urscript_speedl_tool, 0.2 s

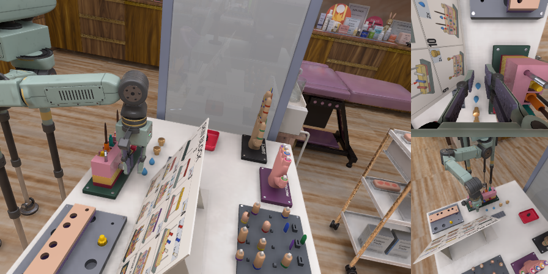R -133 526 624, 1 100 0, -99 1 14, 22. Camera 622, 8 53 84, 99 -14 0

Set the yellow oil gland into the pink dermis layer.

speedl(in_tool([0.233, 0.036, -0.004, 0.00, 0.00, 0.00]), a=5)
rq_move(208)
